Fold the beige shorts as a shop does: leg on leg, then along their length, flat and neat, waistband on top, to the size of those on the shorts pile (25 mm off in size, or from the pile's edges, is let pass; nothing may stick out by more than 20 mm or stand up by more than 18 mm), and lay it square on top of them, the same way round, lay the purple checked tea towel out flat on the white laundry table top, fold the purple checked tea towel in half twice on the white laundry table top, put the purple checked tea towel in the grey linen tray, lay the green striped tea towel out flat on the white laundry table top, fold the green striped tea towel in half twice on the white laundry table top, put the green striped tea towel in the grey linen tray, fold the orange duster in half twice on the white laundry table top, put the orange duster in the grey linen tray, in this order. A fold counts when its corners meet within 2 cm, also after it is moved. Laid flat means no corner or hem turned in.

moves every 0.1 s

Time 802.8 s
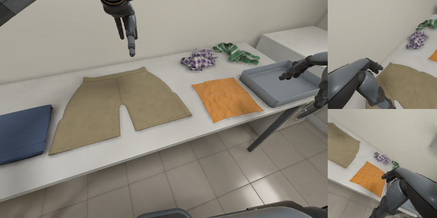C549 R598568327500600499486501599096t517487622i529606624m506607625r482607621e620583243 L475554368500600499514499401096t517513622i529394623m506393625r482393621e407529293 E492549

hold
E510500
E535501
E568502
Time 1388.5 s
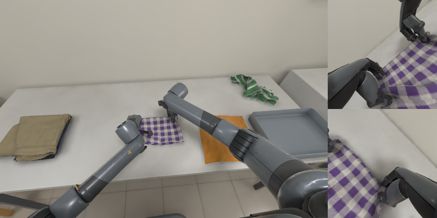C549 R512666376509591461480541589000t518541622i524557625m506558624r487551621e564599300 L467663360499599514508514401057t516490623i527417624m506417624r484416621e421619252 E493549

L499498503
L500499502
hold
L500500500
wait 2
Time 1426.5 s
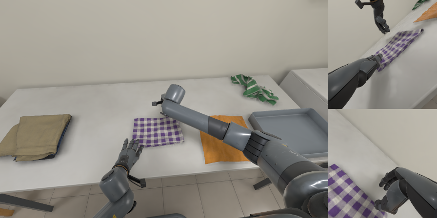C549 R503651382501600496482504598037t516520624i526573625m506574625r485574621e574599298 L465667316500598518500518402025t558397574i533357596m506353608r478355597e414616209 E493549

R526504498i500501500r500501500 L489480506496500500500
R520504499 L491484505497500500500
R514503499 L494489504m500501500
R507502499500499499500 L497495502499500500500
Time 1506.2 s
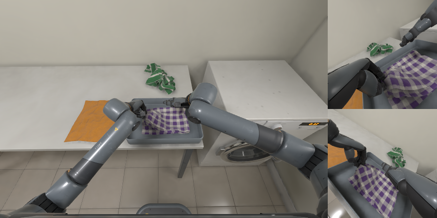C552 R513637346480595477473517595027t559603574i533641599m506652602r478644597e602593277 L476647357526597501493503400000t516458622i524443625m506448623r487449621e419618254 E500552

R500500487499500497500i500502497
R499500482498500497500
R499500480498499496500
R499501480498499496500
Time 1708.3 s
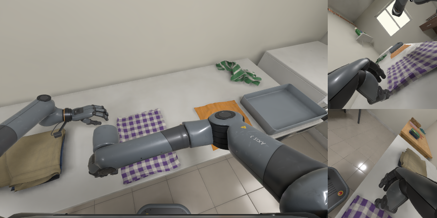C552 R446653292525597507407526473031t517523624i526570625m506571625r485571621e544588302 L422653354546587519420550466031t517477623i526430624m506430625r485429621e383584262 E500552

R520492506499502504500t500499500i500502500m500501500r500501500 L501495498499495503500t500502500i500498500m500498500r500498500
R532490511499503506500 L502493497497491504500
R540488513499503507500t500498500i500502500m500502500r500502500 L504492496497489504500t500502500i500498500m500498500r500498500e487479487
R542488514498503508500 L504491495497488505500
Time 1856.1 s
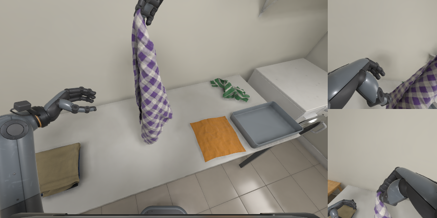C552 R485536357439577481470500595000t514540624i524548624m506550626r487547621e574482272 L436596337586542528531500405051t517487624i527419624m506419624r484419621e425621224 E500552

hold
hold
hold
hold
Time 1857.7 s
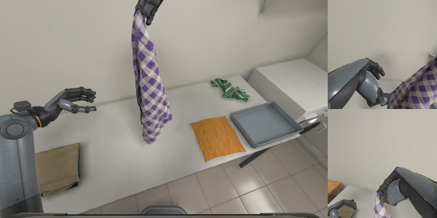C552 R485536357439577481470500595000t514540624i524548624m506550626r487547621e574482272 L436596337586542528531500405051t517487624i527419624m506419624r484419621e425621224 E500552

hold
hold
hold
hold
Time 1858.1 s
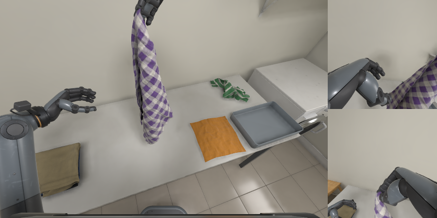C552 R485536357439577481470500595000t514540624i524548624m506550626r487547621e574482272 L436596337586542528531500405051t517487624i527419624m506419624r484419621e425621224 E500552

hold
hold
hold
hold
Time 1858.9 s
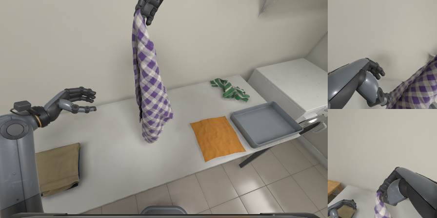C552 R485536357439577481470500595000t514540624i524548624m506550626r487547621e574482272 L436596337586542528531500405051t517487624i527419624m506419624r484419621e425621224 E500552

L501506501500500499500
L501513503
L502520504500501499500e502499494
L503526505500501499500e494496489
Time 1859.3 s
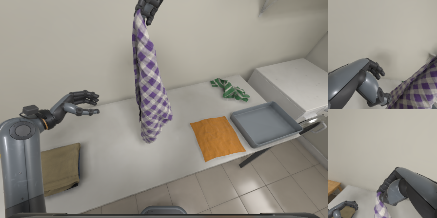C552 R485536357439577481470500595000t514540624i524548624m506550626r487547621e574482272 L436603338587541527530500405051t517487624i527419624m506419624r484419621e426621223 E500552

L502529505501500498500e496497489
L502529504
L503528505500500499500
L503527505500500499500
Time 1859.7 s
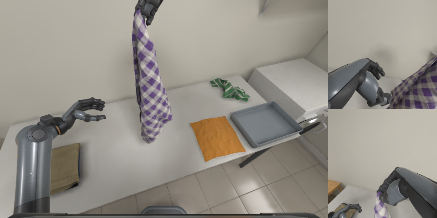C552 R485536357439577481470500595000t514540624i524548624m506550626r487547621e575482272 L438616341588539528530500405051t517487624i527419624m506419624r484419621e426620220 E500552

L504528505501500498500e496498496
L503528506e492497496
L502528505500500499500e497499500
L502528505500500498500
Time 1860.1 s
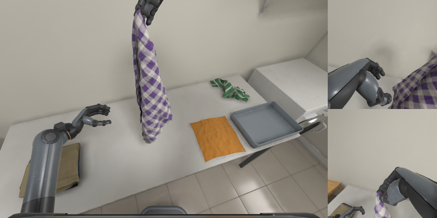C552 R485536357439577481470500595000t514540624i524548624m506550626r487547621e574482272 L439626343589537528530500405051t517487624i527419624m506419624r484419621e425620219 E500552

L503528505
L503528505500500499500
L503525505500500499500
L502521504501500499500
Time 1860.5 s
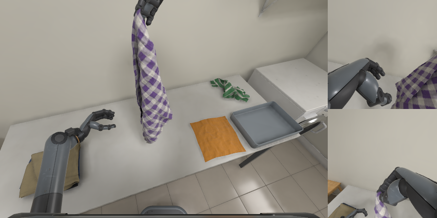C552 R485536357439577481470500595000t514540624i524548624m506550626r487547621e574482272 L440640345590534528530500404051t517487624i527419624m506419624r484419621e426621221 E500552

L501516503
L501511501
L501505500
hold
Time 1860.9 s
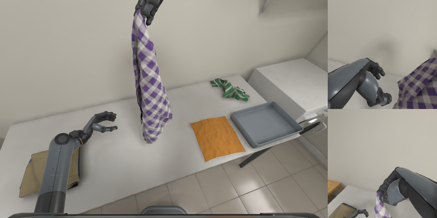C552 R485536357439577481470500595000t514540624i524548624m506550626r487547621e575482272 L441644346590534528530500405051t517487624i527419624m506419624r484419621e428621223 E500552

L500500500
hold
hold
hold
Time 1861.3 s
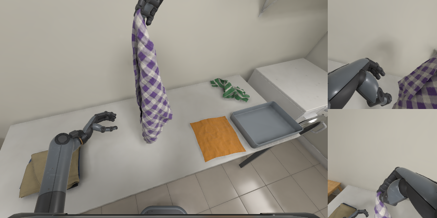C552 R485536357439577481470500595000t514540624i524548624m506550626r487547621e574482272 L440644346590534528530500405051t517487624i527419624m506419624r484419621e427621223 E500552

hold
hold
hold
hold
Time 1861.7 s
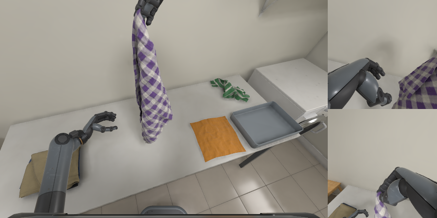C552 R485536357439577481470500595000t514540624i524548624m506550626r487547621e574482272 L440644346590534528530500405051t517487624i527419624m506419624r484419621e427621223 E500552

hold
hold
hold
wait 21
L502499495500497500500
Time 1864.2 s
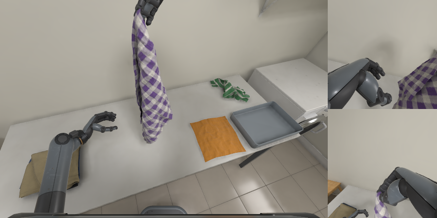C552 R485536357439577481470500595000t514540624i524548624m506550626r487547621e574482272 L440644346590534528530500405051t517487624i527419624m506419624r484419621e427621223 E500552

L504498490499494500500e505497481
L507497485499490500500e505494472
L508497482500488500500m500501500r500501500e510492467
L510497482500487500500e517491468
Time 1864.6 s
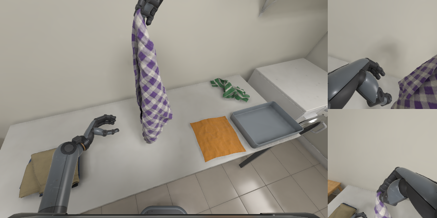C552 R485536357439577481470500595000t514540624i524548624m506550626r487547621e574482272 L443643341585534540543499409051t517487624i527419624m506419624r484419621e431619212 E500552

L511496485500486500500i500501500e524492472
L511497488500486501500t500499500e531493477
L510497490500487501500e532493482
L506498495500492500500e506494488
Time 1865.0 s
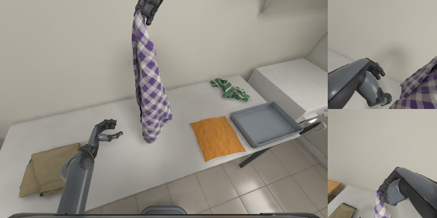C552 R485536357439577481470500595000t514540624i524548624m506550626r487547621e574482272 L446641335575535556561499420050t517487624i527420624m506420624r484420621e443616201 E500552

Le477495493
Le466495497
Le469495498
Le474495500
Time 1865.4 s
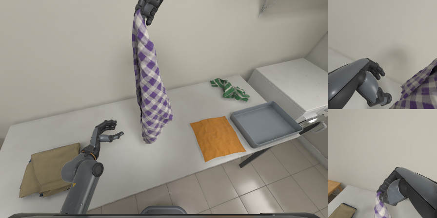C552 R485536357439577481470500595000t514540624i524548624m506550626r487547621e574482272 L447641335573535558562499422050t517486624i527420624m506420624r484420621e432614199 E500552

L500499500e478495501
Le482496501
Le484496502
Le487497502
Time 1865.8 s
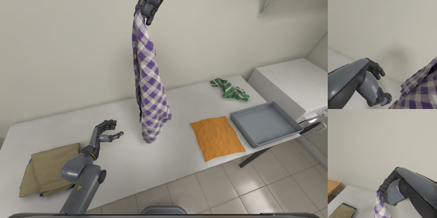C552 R485536357439577481470500595000t514540624i524548624m506550626r487547621e574482272 L447641335574535558562499421050t517486624i527420624m506420624r484420621e423612200 E500552

Le489497502
Le491498502
L503500498501496500500e513502496
L509499494500490500500e544506488
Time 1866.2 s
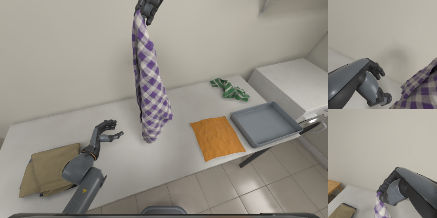C552 R485536357439577481470500595000t514540624i524548624m506550626r487547621e575482272 L448641335572535559564499423050t517486624i527420624m506420624r484420621e423611200 E500552

L509498494500491500500e540505490
L505498498500496501500e512501497
Le493499501
Le489499502
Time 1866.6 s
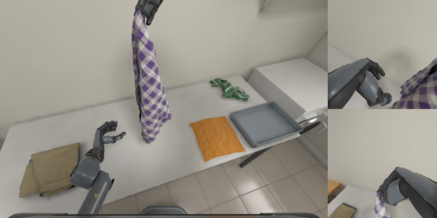C552 R485536357438576481470500595000t514540624i524548624m506550626r487547621e573482273 L449641334567536565570500428050t517486624i527420624m506420624r484420621e430612198 E500552

Le490499501
L498500500e490498502
Le491498502
Le492499502
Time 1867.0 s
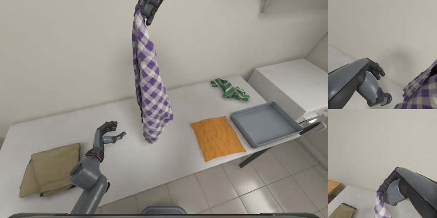C552 R485536357439577481470500595000t514540624i524548624m506550626r487547621e575482272 L449641334567536565570499428050t517486624i527420624m506420624r484420621e428612198 E500552

Le491499502
L500499500501499499500e492499501
L503499499501494499500e503500498
L509500496500490500500e519501494
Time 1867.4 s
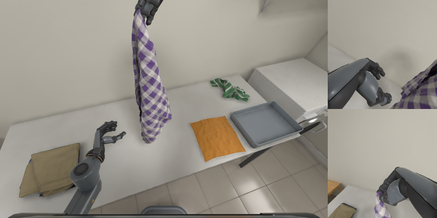C552 R485536357439577481470500595000t514540624i524548624m506550626r487547621e575482272 L450641333565535568572499431050t517486624i527420624m506420624r484420621e425611198 E500552

L513498496500487500500e529502493
L515497497499486501500t500499500i500501500m500501500r500501500e525503497
L515498499499487501500t500496500i500502500e516504501
L513499500500487500500t500499500i500501500e511505504
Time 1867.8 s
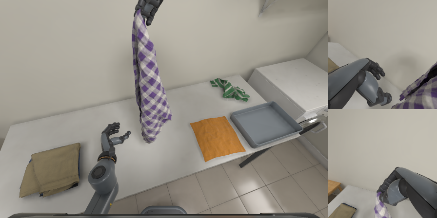C552 R485536357439577481470500595000t514540624i524548624m506550626r487547621e574482273 L455640333549537579585499447048t517486624i526421624m506420624r484420621e435613197 E500552

L511499501500486500500r500501500e510506507
L511499502500486500500m500501500e510507510
L513500502500487500500e510508513
L515499502500487500500e510509515
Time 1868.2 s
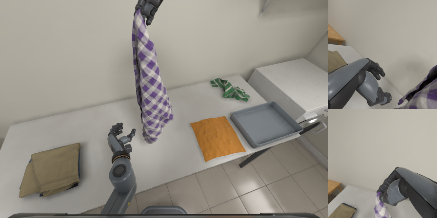C552 R485536357439577481470500595000t514540624i524548624m506550626r487547621e575482272 L460640333532537587594499466047t517485624i526421624m506421624r485421621e440615201 E500552

L515499504500491501500e505509517
L514500507500495501500e499508519
L512501512e496508522
L512501515e494509524
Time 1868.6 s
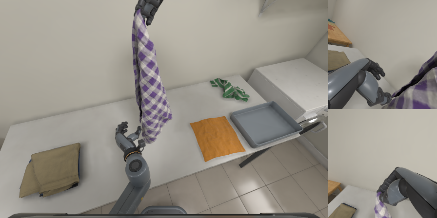C552 R485536357439577481470500595000t514540624i524548624m506550626r487547621e574482272 L465640337523537590597500475047t517485624i526421624m506422624r485421621e440619209 E500552

L512501516e494509525
L511501516e494507525
L509501512e494505521
L507500508e496503515
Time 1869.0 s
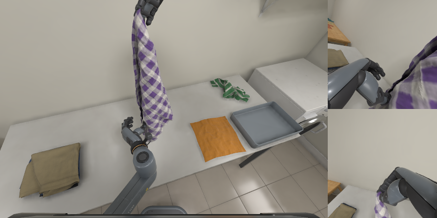C552 R485536357439577481470500595000t514540624i524548624m506550626r487547621e575482272 L470640343523537590597500475047t517485624i526421624m506422624r485421621e438622219 E500552

L503500504e498502508
L501500501
hold
hold
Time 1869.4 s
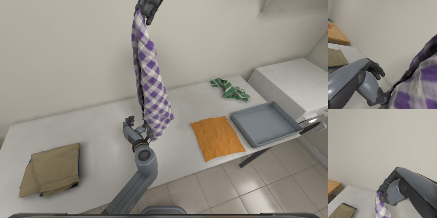C552 R485536357439577481470500595000t514540624i524548624m506550626r487547621e574482272 L471640344523537590597500475047t517485624i526421624m506422624r485421621e437623222 E500552

hold
hold
hold
hold
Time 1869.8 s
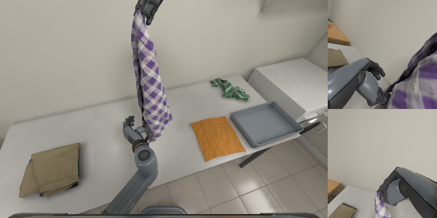C552 R485536357439577481470500595000t514540624i524548624m506550626r487547621e574482272 L471640344523537590597500475047t517485624i526421624m506422624r485421621e437623222 E500552

hold
hold
hold
hold
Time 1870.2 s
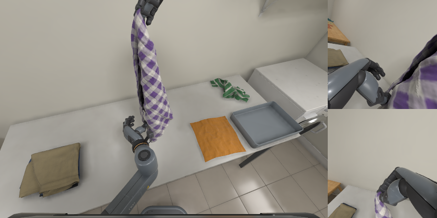C552 R485536357439577481470500595000t514540624i524548624m506550626r487547621e574482272 L471640344523537590597500475047t517485624i526421624m506422624r485421621e437623222 E500552

hold
hold
hold
hold
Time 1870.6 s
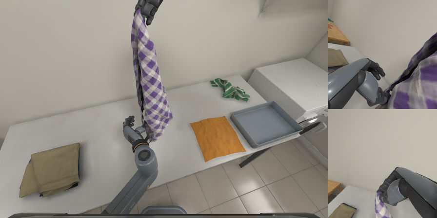C552 R485536357439577481470500595000t514540624i524548624m506550626r487547621e574482272 L471640344523537590597500475047t517485624i526421624m506422624r485421621e437623222 E500552

hold
hold
hold
hold
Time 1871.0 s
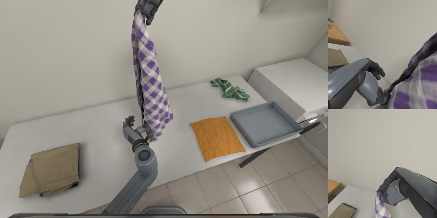C552 R485536357439577481470500595000t514540624i524548624m506550626r487547621e574482272 L471640344523537590597500475047t517485624i526421624m506422624r485421621e437623222 E500552

hold
hold
hold
hold
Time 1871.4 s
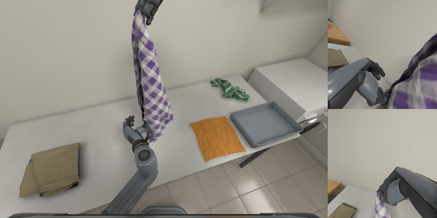C552 R485536357439577481470500595000t514540624i524548624m506550626r487547621e574482272 L471640344523537590597500475047t517485624i526421624m506422624r485421621e437623222 E500552

hold
hold
hold
hold
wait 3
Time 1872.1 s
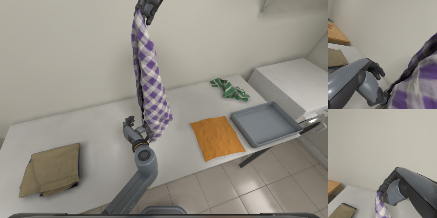C552 R485536357439577481470500595000t514540624i524548624m506550626r487547621e574482272 L471640344523537590597500475047t517485624i526421624m506422624r485421621e437623222 E500552

hold
hold
hold
hold
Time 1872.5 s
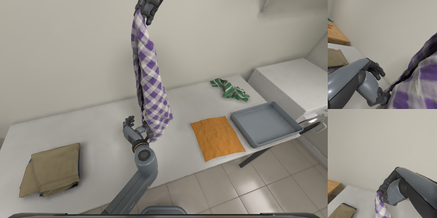C552 R485536357439577481470500595000t514540624i524548624m506550626r487547621e574482272 L471640344523537590597500475047t517485624i526421624m506422624r485421621e437623222 E500552

hold
hold
hold
hold
